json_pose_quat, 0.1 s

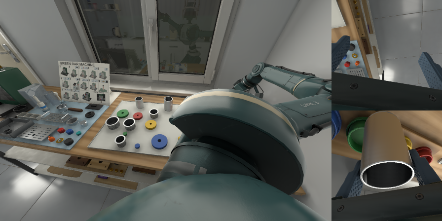R 12 -759 141, 33 -18 -93, 47 88 0, 68. L 479 31 352, 0 0 -100, 0 100 0, 110. Base. Head -60 40. Camera 72 -73 517, 38 -66 -64, -87 -50 0
{"right": {"position": [0.012, -0.759, 0.141], "rotation": [0.185, 0.240, 0.952, -0.049], "gripper": 0.068}, "left": {"position": [0.479, 0.031, 0.352], "rotation": [0.000, 0.000, 1.000, 0.000], "gripper": 0.110}, "base": [0.000, 0.000, 0.000], "head": [-1.046, 0.699]}

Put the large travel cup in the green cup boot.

{"right": {"position": [0.013, -0.780, 0.141], "gripper": 0.057}, "left": {"position": [0.480, 0.031, 0.352]}}
